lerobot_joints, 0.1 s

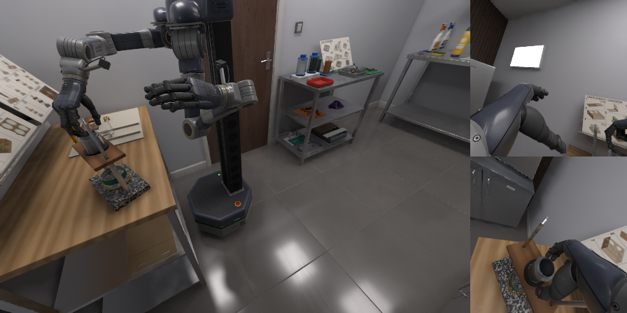R joints -15 91 -88 61 76 -55 23, 476 261 1115, 1 4 -100, 53 85 3, 63, tips 15 7 124, 24 86 126, 6 86 125, -10 40 66, -22 39 60. L joints 61 16 52 113 96 -100 -9, 240 477 1220, 92 -28 -26, -38 -63 -68, 96, tips 15 12 123, 21 -106 124, 4 -106 125, -13 -107 122, -28 -104 102. Torso joints 684. Base. Camera 272 954 1385, -32 -71 -62, -89 45 -5
{"right_j1.pos": -15.4, "right_j2.pos": 90.9, "right_j3.pos": -88.1, "right_j4.pos": 61.2, "right_j5.pos": 76.3, "right_j6.pos": -55.1, "right_j7.pos": 23.0, "right_grip.pos": 66, "right_thumb_x.pos": 14.9, "right_thumb_y.pos": 7.2, "right_thumb_z.pos": 124.4, "right_index_x.pos": 24.0, "right_index_y.pos": 85.6, "right_index_z.pos": 125.8, "right_middle_x.pos": 6.3, "right_middle_y.pos": 85.8, "right_middle_z.pos": 125.0, "right_ring_x.pos": -9.6, "right_ring_y.pos": 40.0, "right_ring_z.pos": 66.0, "right_little_x.pos": -21.5, "right_little_y.pos": 38.9, "right_little_z.pos": 59.7, "left_j1.pos": 60.8, "left_j2.pos": 15.7, "left_j3.pos": 51.8, "left_j4.pos": 113.2, "left_j5.pos": 96.4, "left_j6.pos": -100.5, "left_j7.pos": -9.2, "left_grip.pos": 100, "left_thumb_x.pos": 15.0, "left_thumb_y.pos": 12.0, "left_thumb_z.pos": 123.1, "left_index_x.pos": 21.1, "left_index_y.pos": -105.6, "left_index_z.pos": 124.2, "left_middle_x.pos": 4.0, "left_middle_y.pos": -106.2, "left_middle_z.pos": 125.3, "left_ring_x.pos": -12.6, "left_ring_y.pos": -106.9, "left_ring_z.pos": 121.5, "left_little_x.pos": -28.1, "left_little_y.pos": -104.4, "left_little_z.pos": 102.2, "t1.pos": 684.1, "forward.pos": 0.0, "left.pos": 0.0, "turn_left.pos": 0.0}

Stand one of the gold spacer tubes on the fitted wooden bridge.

{"right_j1.pos": -8.5, "right_j2.pos": 92.9, "right_j3.pos": -86.9, "right_j4.pos": 72.0, "right_j5.pos": 76.0, "right_j6.pos": -58.2, "right_j7.pos": 32.7, "right_grip.pos": 66, "right_thumb_x.pos": 14.8, "right_thumb_y.pos": 7.5, "right_thumb_z.pos": 124.4, "right_index_x.pos": 23.9, "right_index_y.pos": 85.8, "right_index_z.pos": 125.8, "right_middle_x.pos": 6.2, "right_middle_y.pos": 85.4, "right_middle_z.pos": 125.6, "right_ring_x.pos": -9.6, "right_ring_y.pos": 39.8, "right_ring_z.pos": 65.8, "right_little_x.pos": -21.0, "right_little_y.pos": 39.0, "right_little_z.pos": 59.3, "left_j1.pos": 60.8, "left_j2.pos": 15.8, "left_j3.pos": 51.8, "left_j4.pos": 113.4, "left_j5.pos": 96.4, "left_j6.pos": -100.5, "left_j7.pos": -9.0, "left_grip.pos": 100, "left_thumb_x.pos": 15.0, "left_thumb_y.pos": 12.0, "left_thumb_z.pos": 123.1, "left_index_x.pos": 21.1, "left_index_y.pos": -105.6, "left_index_z.pos": 124.2, "left_middle_x.pos": 4.0, "left_middle_y.pos": -106.2, "left_middle_z.pos": 125.3, "left_ring_x.pos": -12.6, "left_ring_y.pos": -106.9, "left_ring_z.pos": 121.5, "left_little_x.pos": -28.1, "left_little_y.pos": -104.4, "left_little_z.pos": 102.2, "t1.pos": 683.3, "forward.pos": 0.0, "left.pos": -0.1, "turn_left.pos": 0.0}
